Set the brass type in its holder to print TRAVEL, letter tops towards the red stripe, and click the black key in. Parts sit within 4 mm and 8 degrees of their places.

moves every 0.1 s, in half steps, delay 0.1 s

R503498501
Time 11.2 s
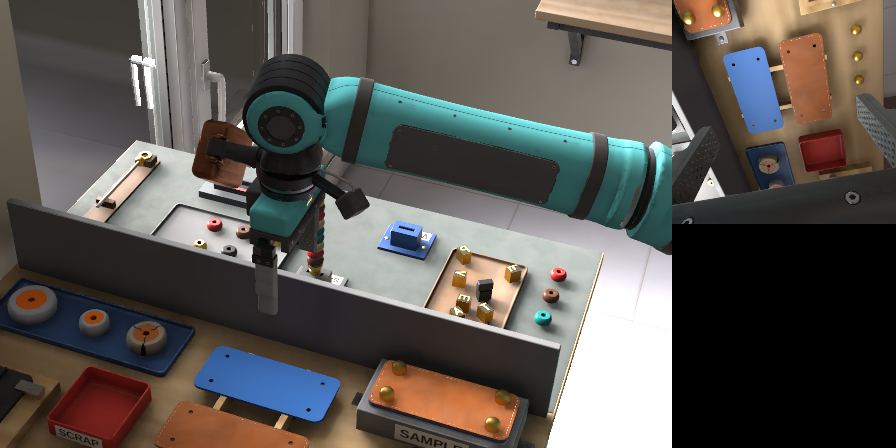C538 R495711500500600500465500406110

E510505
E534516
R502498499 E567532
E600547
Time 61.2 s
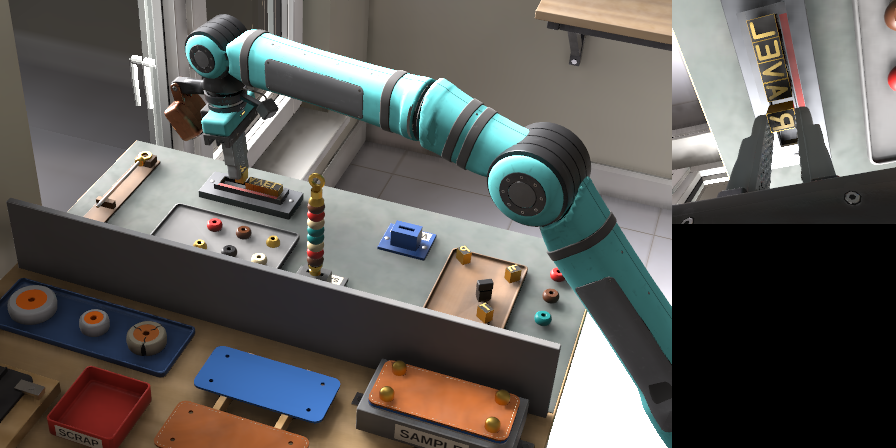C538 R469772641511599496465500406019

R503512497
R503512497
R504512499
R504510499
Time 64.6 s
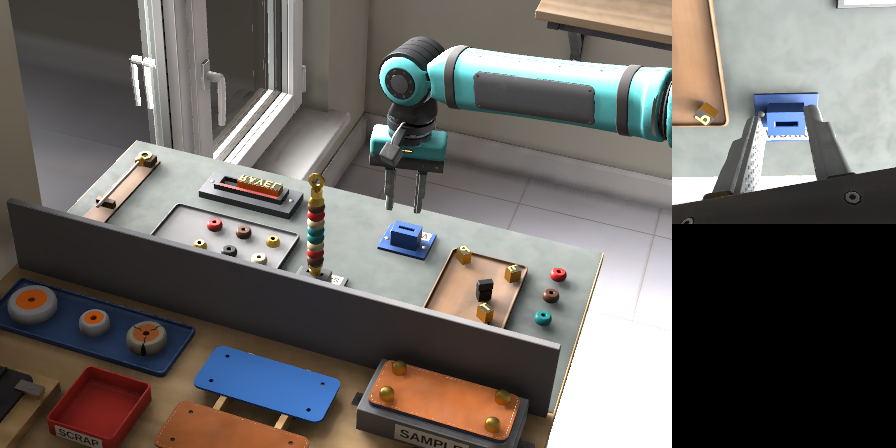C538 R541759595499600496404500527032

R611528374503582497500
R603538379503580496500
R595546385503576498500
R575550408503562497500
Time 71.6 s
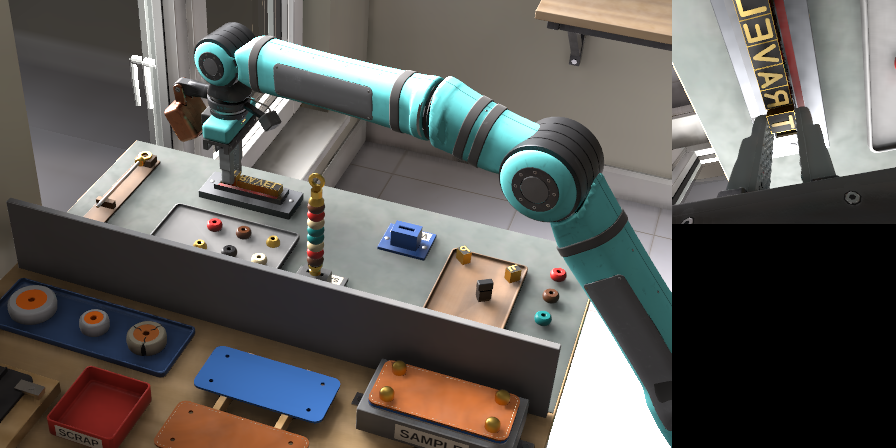C538 R466776642500600500465500406019

R506502498
R506500498
hold
hold
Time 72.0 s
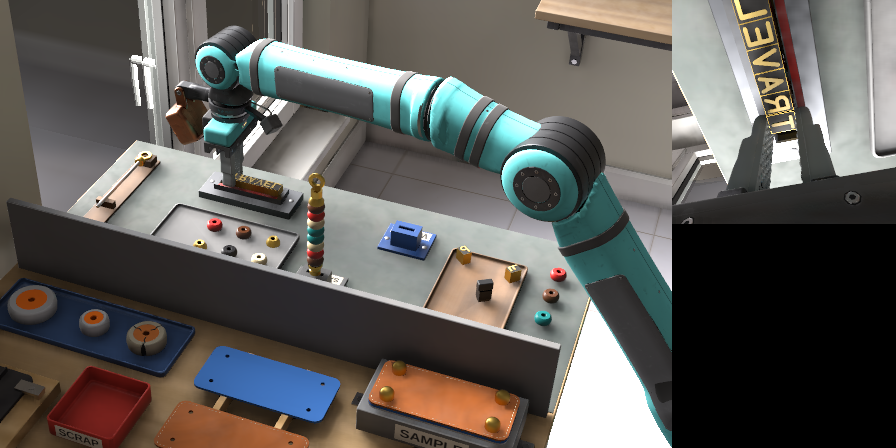C538 R466776642500600500465500406019

hold
R501500497500500500517
hold
hold
hold
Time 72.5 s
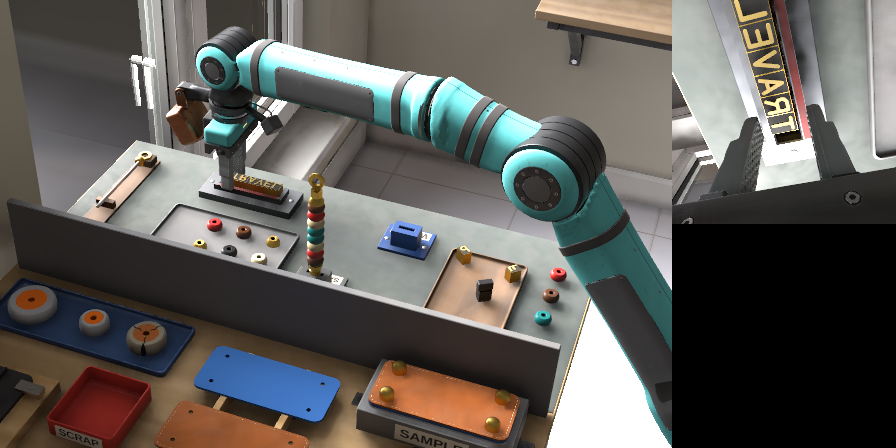C538 R466777642500600500465500406036

R502488499
R502476499
R511458494500502500500
R522440485500506500500
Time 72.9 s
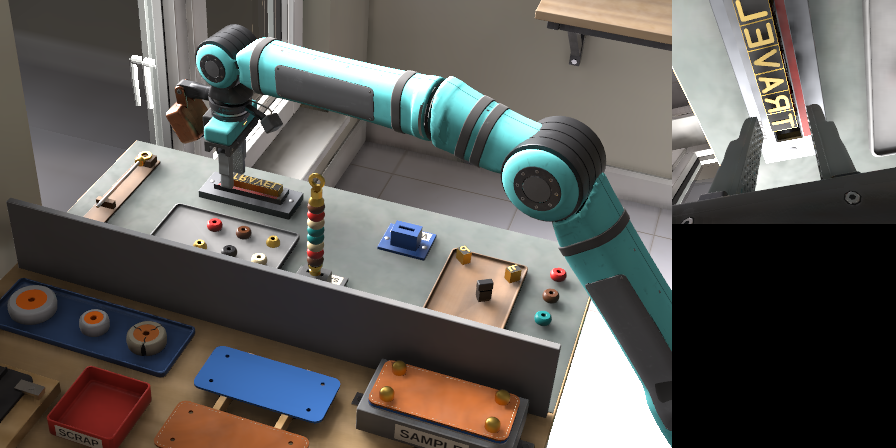C538 R466774642500600500465500406036

R549430466500514500500
R582428445500524500500
R612438426500532500500
R634446412500538500500
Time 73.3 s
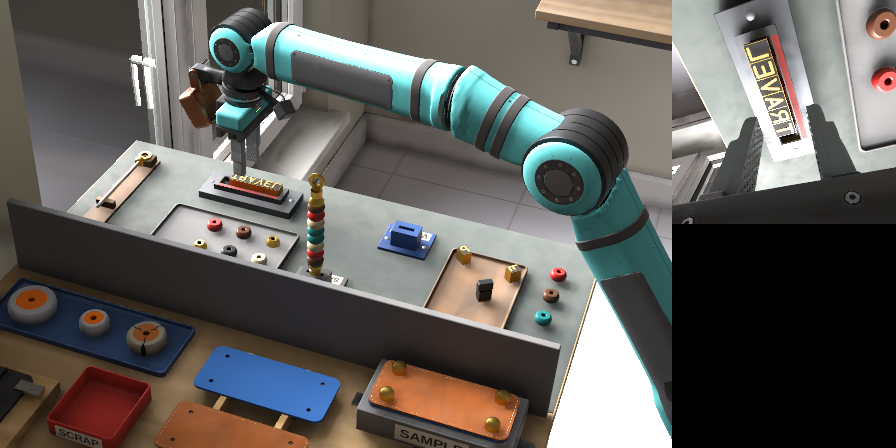C538 R477764635500600500455500411036

R644458404500540500500
R650470400500542500500
R651480399500542500500
R652488400500542500500
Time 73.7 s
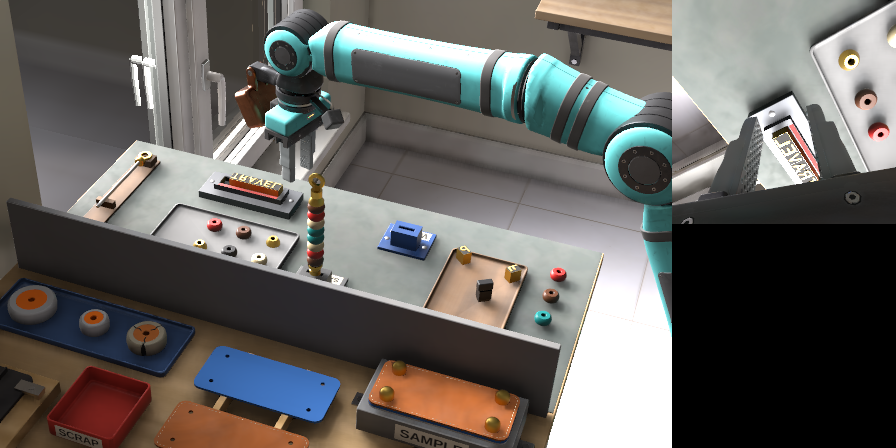C538 R500759620500600500436500423036

R652492398499542498500
R653496400499542499500
R653500399499542499500
R653506398500542500500
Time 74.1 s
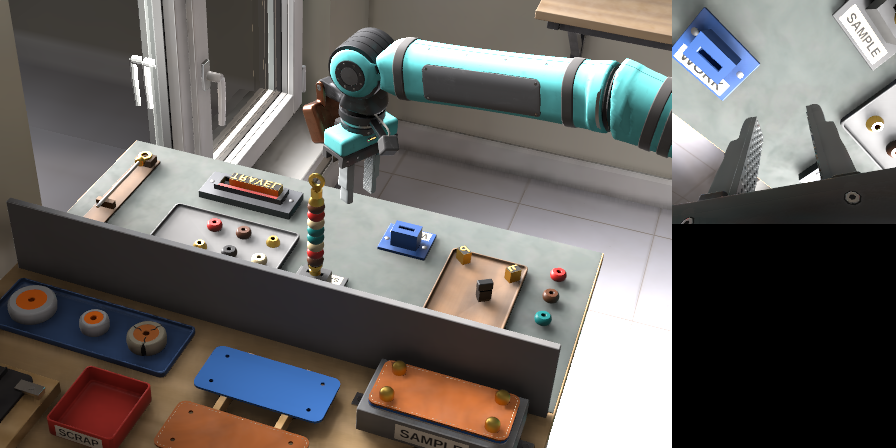C538 R524758604500600500420500441036

R652512398500542500500
R651522400500542500500
R648532402498540499500
R640544406498540499500
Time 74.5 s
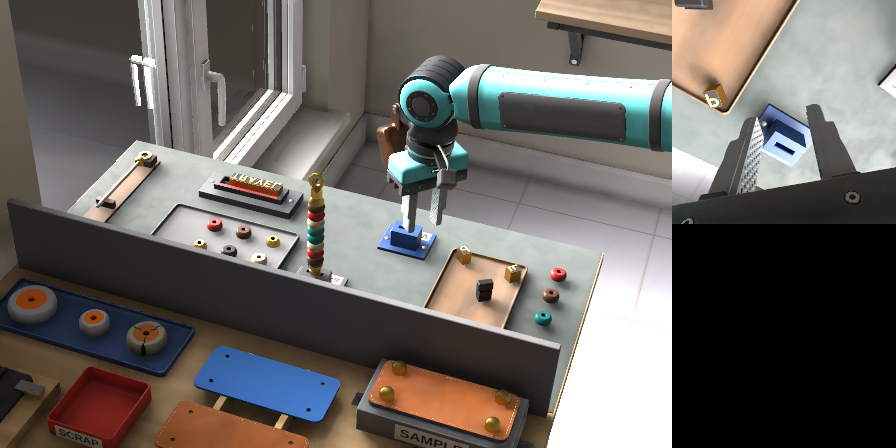C538 R549761588499600500408499461036

R620548421499534497500
R592544440501526498500
R560532462501518498500
R532520480
